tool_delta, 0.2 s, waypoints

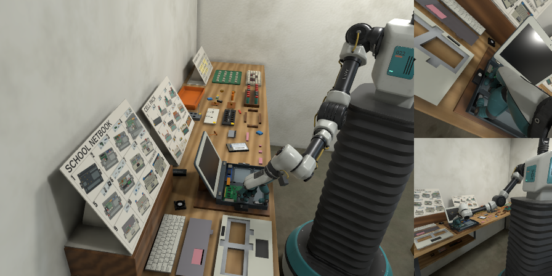R 198 783 893, 5 100 -1, -99 5 13, 22, tips 17 21 107, 17 72 108, 7 44 74, -10 40 64, -22 39 59. Base. Camera 810, 2 50 87, 100 -3 0

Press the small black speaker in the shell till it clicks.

R501500502500500501499t501500500i500500500m500500501r500500502l501500501
